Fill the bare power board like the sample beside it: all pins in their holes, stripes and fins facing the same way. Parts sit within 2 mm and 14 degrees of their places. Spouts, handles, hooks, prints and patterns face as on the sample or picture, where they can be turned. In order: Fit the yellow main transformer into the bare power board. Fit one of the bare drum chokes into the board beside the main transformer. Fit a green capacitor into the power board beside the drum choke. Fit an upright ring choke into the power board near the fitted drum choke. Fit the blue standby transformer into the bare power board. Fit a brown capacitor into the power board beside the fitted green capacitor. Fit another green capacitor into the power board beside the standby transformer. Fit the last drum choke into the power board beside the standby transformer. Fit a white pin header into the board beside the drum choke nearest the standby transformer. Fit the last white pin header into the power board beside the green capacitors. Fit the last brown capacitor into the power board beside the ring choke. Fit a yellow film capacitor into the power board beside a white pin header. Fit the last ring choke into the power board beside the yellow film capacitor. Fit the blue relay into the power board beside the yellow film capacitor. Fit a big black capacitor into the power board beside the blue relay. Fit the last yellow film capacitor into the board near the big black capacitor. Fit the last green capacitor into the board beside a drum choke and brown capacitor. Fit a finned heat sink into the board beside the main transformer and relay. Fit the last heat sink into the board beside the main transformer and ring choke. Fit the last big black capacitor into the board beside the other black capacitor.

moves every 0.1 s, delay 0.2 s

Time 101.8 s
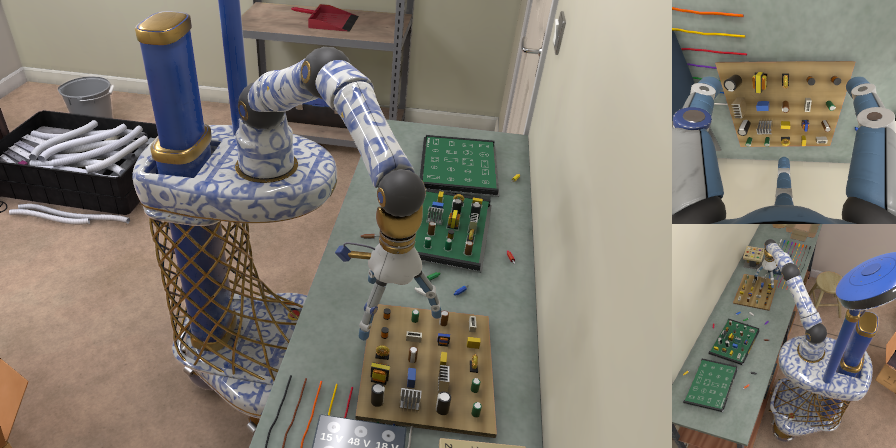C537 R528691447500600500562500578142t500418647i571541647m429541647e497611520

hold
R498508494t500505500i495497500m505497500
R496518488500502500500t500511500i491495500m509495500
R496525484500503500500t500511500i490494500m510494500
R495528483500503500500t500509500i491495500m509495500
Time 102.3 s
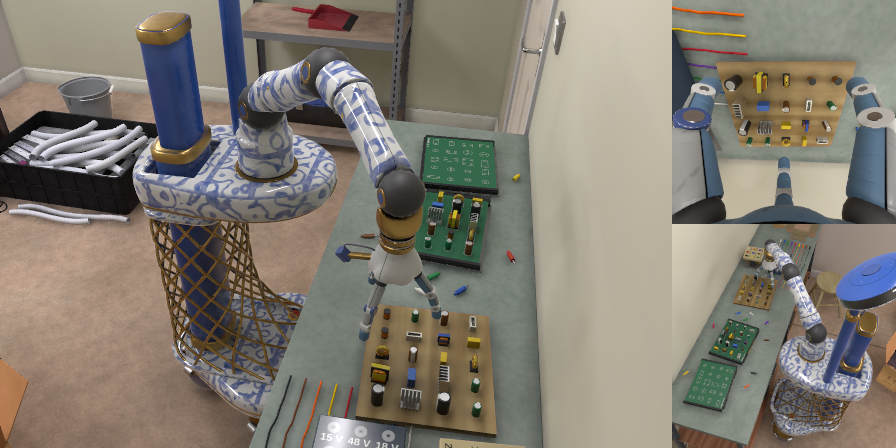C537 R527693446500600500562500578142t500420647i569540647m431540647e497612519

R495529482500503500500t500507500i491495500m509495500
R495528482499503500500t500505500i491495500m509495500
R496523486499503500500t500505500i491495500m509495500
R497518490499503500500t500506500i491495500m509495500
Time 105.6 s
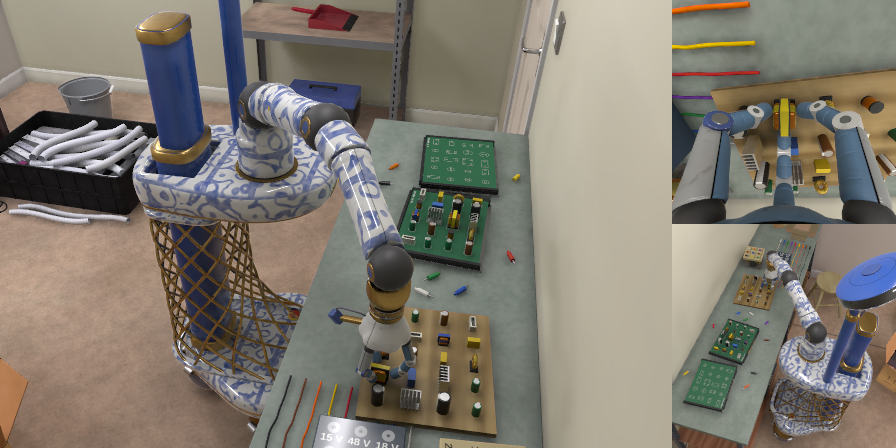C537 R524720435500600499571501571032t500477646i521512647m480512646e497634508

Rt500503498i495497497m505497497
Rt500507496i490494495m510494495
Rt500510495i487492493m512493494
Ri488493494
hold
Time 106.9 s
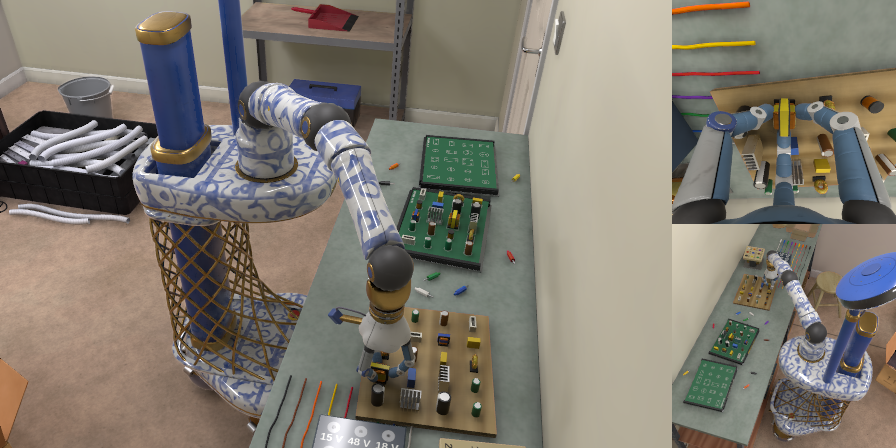C537 R524720435500600499571501571026t500479646i519511646m482510646e497633508

R500483500
R500475500e501490504
R503471509500503500500e505479511
R509474524500507500500
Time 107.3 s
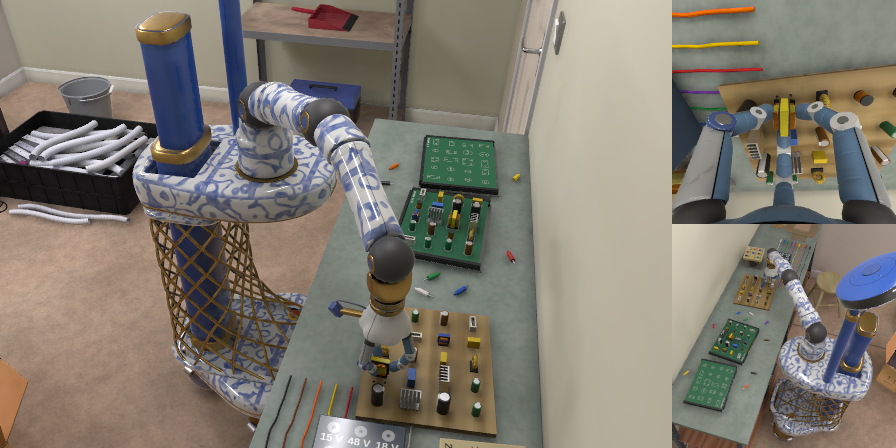C537 R524715435500600499571501571026t500479646i519511646m482510646e497631509

R515480539500510500500
R519488549501511500500
R521494555501511500500
R522497558501511500500
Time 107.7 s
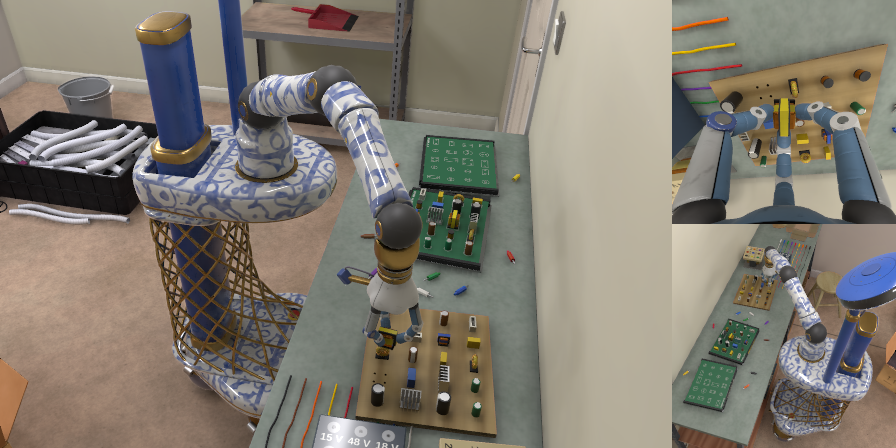C537 R528705446500600499578501563026t500479646i519511646m482510646e500618517

R522498557500511500500
R522499557501512500500e513478538
R522500557501512500500
R522500557501511501500
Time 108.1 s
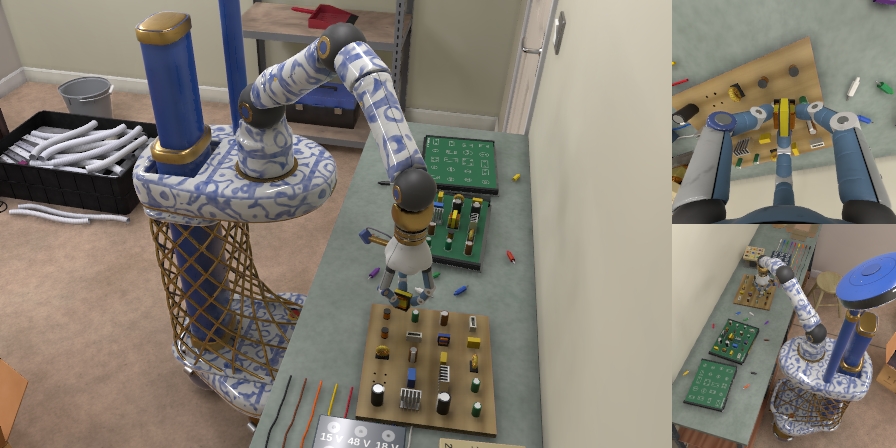C537 R537704469501600499587500549026t500479646i519511646m482510646e505604533

R522500556501511501500
R522500556501511500500
R522500556500511500500
R522500557500511500500
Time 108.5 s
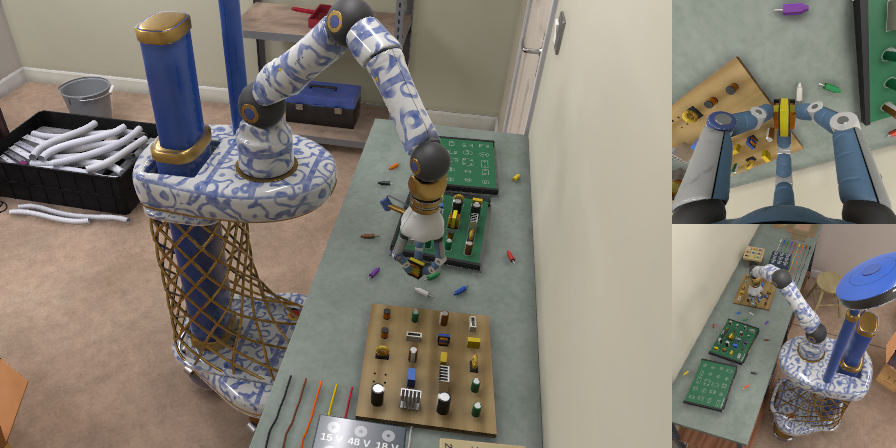C537 R547704493500600499594500534026t500479646i519511646m482510646e509597548

R522500556501511500500
R522500555501511500500m510495496e504496533
R522500556501511500500e505497534
R522500558500511500500
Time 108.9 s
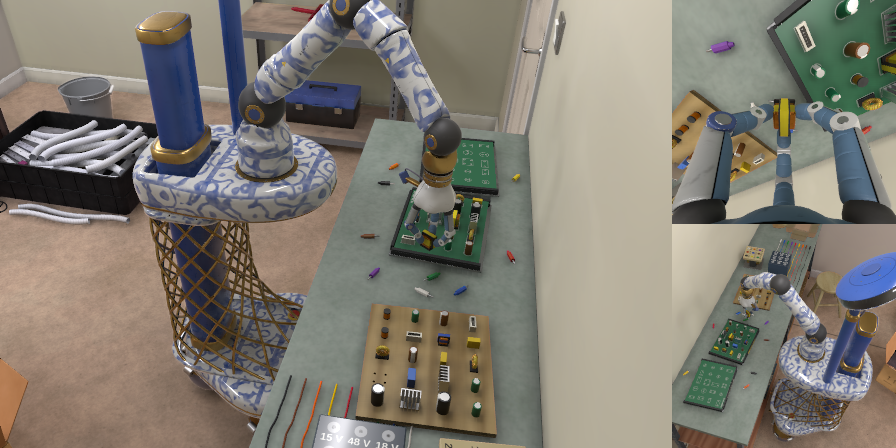C537 R556704517500600499598500519026t500479646i519511646m482510646e510592562

R522500557500511500500
R522500556501511500500
R523500556501512500500
R522500556500512500500
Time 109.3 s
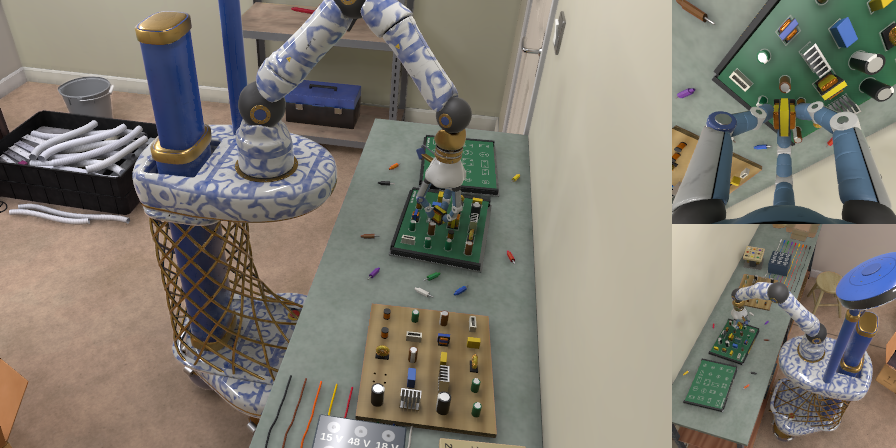C537 R565705541500600499600500503026t500479646i519511646m482511646e512591576

R521500557500511500500
R522500556501511499500
R522500556501511499500e504511531
R522500556500511500500
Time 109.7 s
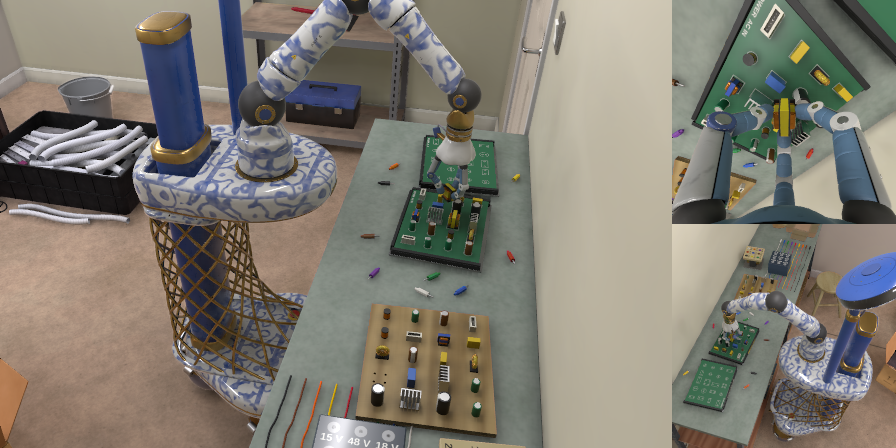C537 R575705565500600499599500486026t500479646i519511646m482511646e514593588

R522500557500511500500
R522500557501512499500t500509496i489491494
R522501557501511499500
R522501557500511499500
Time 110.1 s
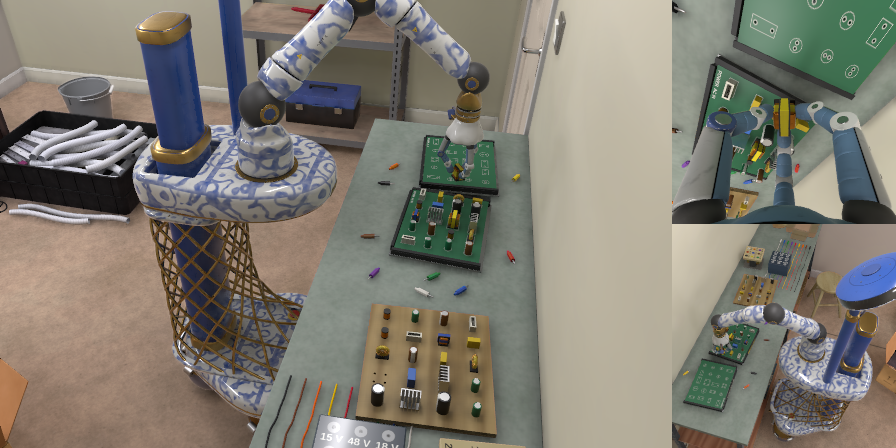C537 R584705588500600499595500470026t500479646i519511646m482511646e516599601

R522503555500511499500
R521504552501511499500
R518507546501511500500
R515509539500511500500
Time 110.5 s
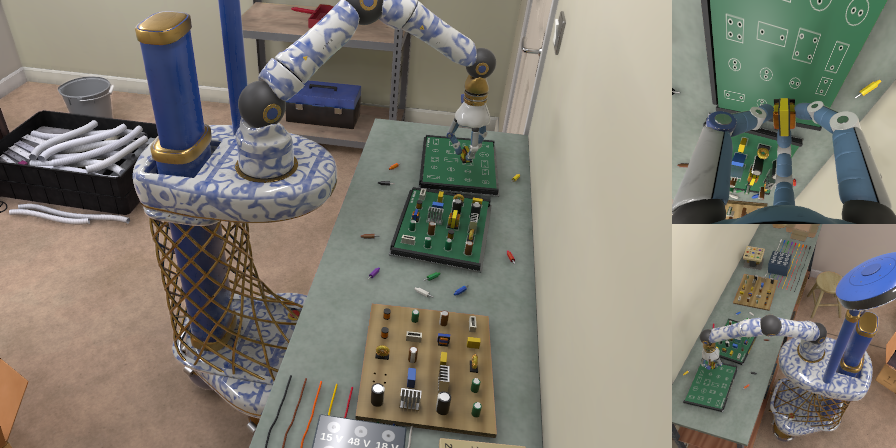C537 R593706612501600499589499455026t500479646i519511646m483511646e518607612

R511512528500511499500
R506515515501511499500
R502514504501508499500e502511507
R501510500e501506505
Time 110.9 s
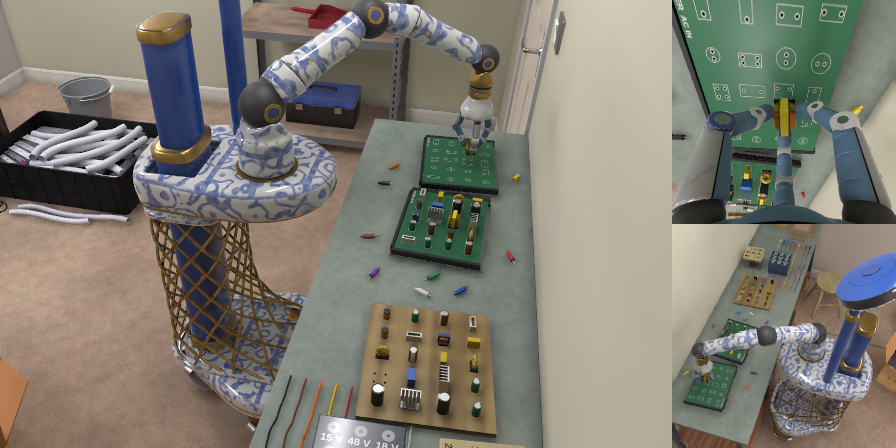C537 R599710626500600499581499441026t500479646i519511646m483511646e522618618

R500505500
R500502499
hold
R500500500m509494496
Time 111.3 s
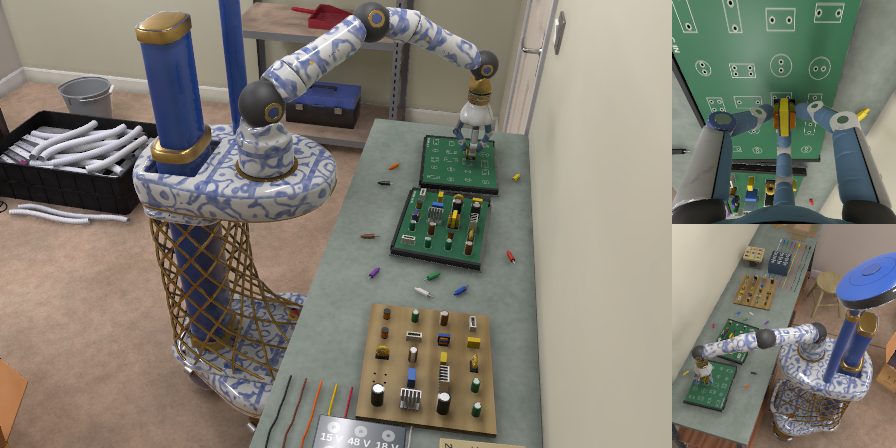C537 R599714627501600500578499437026t500479646i519511646m483511646e523621620

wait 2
R499500500
R498501500500501500500
R498502500501502501500
R498502499
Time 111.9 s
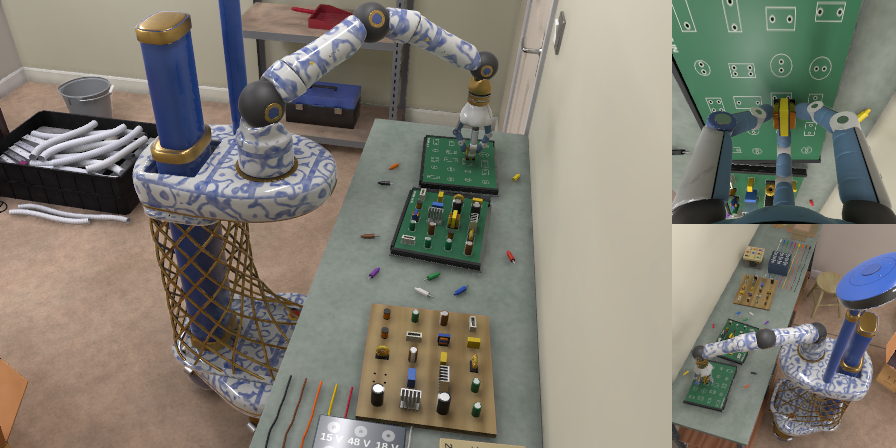C537 R599715627501600500578499437026t500479646i519511646m483510646e523621620

R498503499
R498504500500501500500
R499505500
R500505500
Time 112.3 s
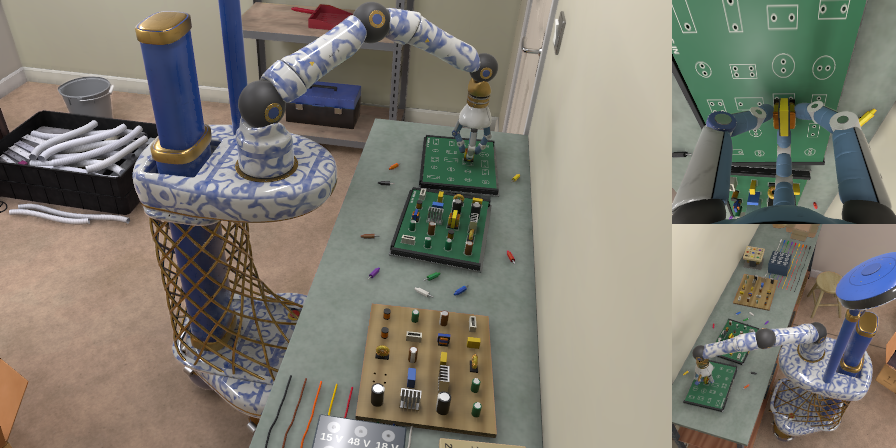C537 R598716627500600501576500436026t500479646i519511646m483510646e523621620

R500504500
R500504500
R500503499
R500500500i489493495m509493496
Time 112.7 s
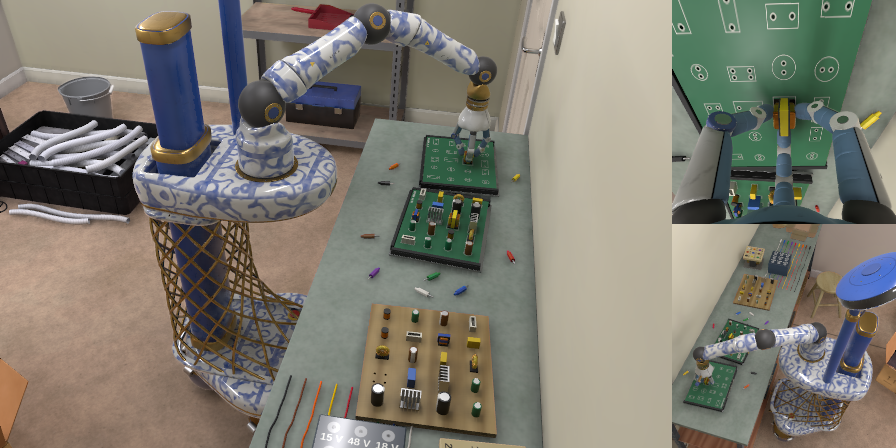C537 R598718627500600501576500435026t500479646i519511646m482510646e524622620

hold
hold
hold
hold
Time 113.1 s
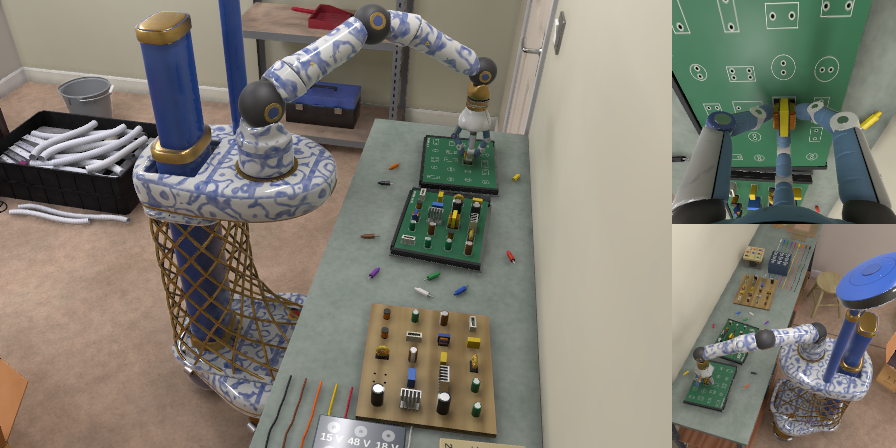C537 R598718627500600501576500435026t500479646i519511646m482510646e524622620

hold
Ri490493495m509495496
Rt500504498i496497498m504498498
Rt500499500i501500500m499500500
Rt500499500i501500500m499500500
Rt500498500i501501500m499501500
Rt500498500i502501500m498501500
Rt500497500i502501500m498501500
Rt500498500m498501500
Rm498501500
Rt500499500i501500500m498501500
